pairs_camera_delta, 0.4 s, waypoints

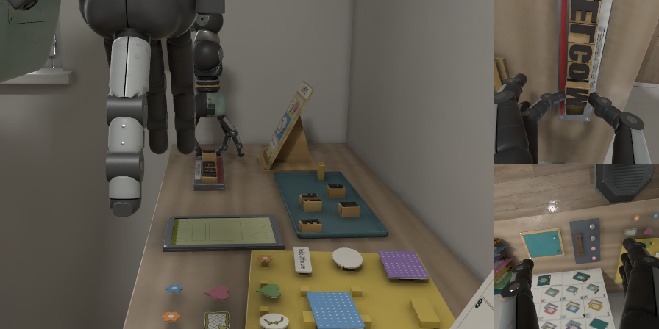R -73 -5 419, -1 96 26, -1 -26 96, 126, tips 0 -75 145, 23 74 147, 0 74 147, -23 74 147. L -94 -36 1445, 1 96 26, -100 2 -7, 31, tips 0 26 145, 23 -78 145, 0 -23 146, -23 -79 145. Base. Camera 398, 1 -96 -26

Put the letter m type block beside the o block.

R: position x=+0 y=+0 z=+0 rotation rx=+0.0 ry=+0.0 rz=-0.1 | L: position x=-1 y=+6 z=+0 rotation rx=+0.1 ry=+0.4 rz=-0.3 grip=-15 thumb thumb_x=+0 thumb_y=-7 thumb_z=-2 index index_x=+0 index_y=+0 index_z=+0 middle middle_x=+0 middle_y=+10 middle_z=-3 ring ring_x=+0 ring_y=+0 ring_z=+0 | base forward=+0 left=+0 turn_left=+0.0
